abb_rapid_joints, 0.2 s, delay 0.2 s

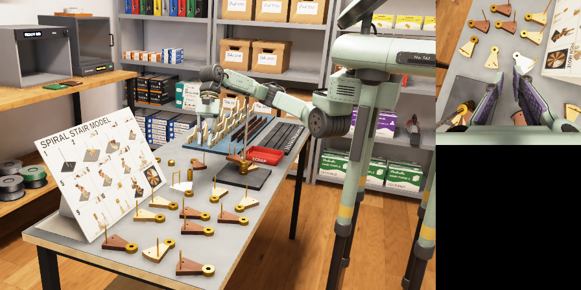R joints 41 90 -70 115 -64 84 -34, 595 221 165, -18 46 -87, 93 36 0, 18. Torso joints 609. Base. Camera -26 1309 604, 44 -83 -34, -88 -48 4
MoveAbsJ [41.1,90.0,-69.5,114.9,-64.0,84.1,-34.2], vmax, fine, tool0;
g_MoveTo 18.0;
Set_torso [608.8];
Set_base [0.0,0.0,0.0];

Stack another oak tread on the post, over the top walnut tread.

MoveAbsJ [27.2,90.2,-75.4,104.5,-69.5,79.4,-34.1], vmax, fine, tool0;
